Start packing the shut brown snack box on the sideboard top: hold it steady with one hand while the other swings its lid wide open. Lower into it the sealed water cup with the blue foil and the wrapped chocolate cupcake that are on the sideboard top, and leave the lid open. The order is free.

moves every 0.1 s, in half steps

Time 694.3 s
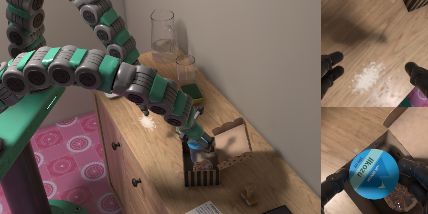C538 R522789558524591535582500442071t500454646i512543647m488541647e448698540 L484781605538591482458500409089t500554645i512448647m488447646e423668635

hold
hold
hold
R500486500
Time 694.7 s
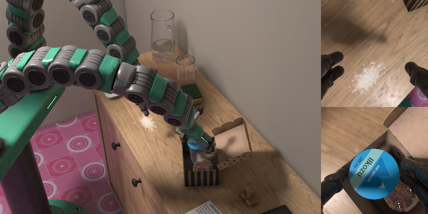C538 R522789558524591535582500442076t500453646i512546647m488545646e448698540 L484782605538591482458500409089t500554645i512448647m488447646e423668635

R500472500
R500460500
R496454499t500497500i500503500m500503500
R475450500t500492500i500508500m500509500
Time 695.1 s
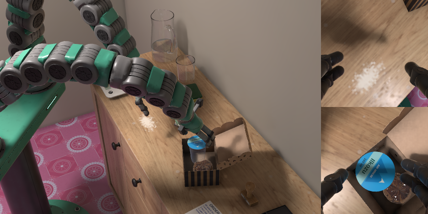C538 R521780557525591535582500442079t500451646i512547647m488547647e446693541 L484782605538591482458500409089t500554645i512448647m488447646e423668635

R450448502t500487500i500514500m500514500
R429448504t500488500m500512500
R420444504
R418448504500500502500
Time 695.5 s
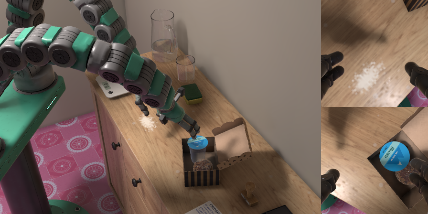C538 R506768558526590534581499442104t500439646i512560647m488560647e433679542 L484781605538591482458500409089t500554645i512448647m488447646e423668635

R425450503t500499500
R444464502e454460511
R463478501e473476510
R484490500
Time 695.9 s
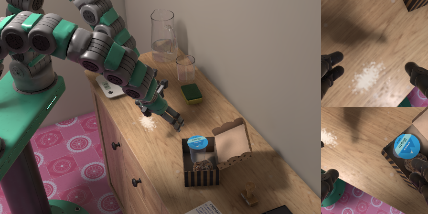C538 R495762559525590534581499442105t500438646i512560647m488560647e422670544 L484781605538591482458500409089t500554645i512448647m488447646e423668635

R496494501
hold
hold
hold
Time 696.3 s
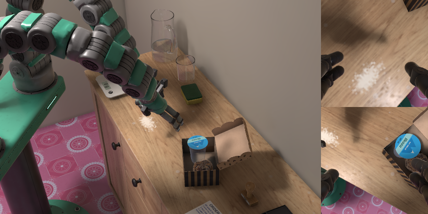C538 R494761559525591534581500442105t500438646i512560647m488560647e422669544 L484781605538591482458500409089t500554645i512448647m488447646e423668635

hold
hold
hold
hold
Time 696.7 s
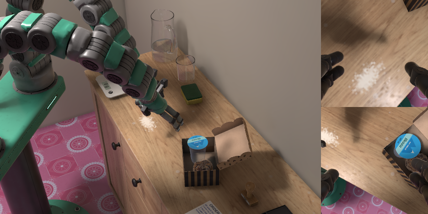C538 R494761559525591534581500442105t500438646i512560647m488560647e422669544 L484782605538591482458500409089t500554645i512448647m488447646e423668635

hold
hold
hold
hold
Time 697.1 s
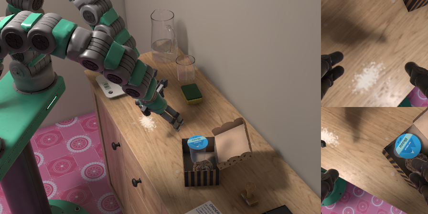C538 R494761559525591534581500442105t500438646i512560647m488560647e422669544 L484781605538591482458500409089t500554645i512448647m488447646e423668635

done
